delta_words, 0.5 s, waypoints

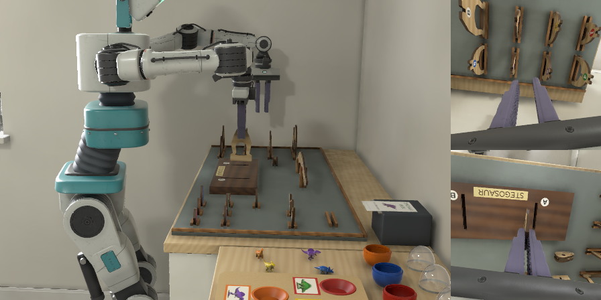R 56 318 1776, 1 99 13, 13 -13 98, 5. L 149 286 2169, 0 100 0, -98 0 -20, 25. Base. Camera 466, 0 20 98, 100 -1 0

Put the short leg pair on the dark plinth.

R left 11 down 15 away 26 tipaway 1 ccw 4 close 5 L down 8 away 1 ccw 1 B500500500
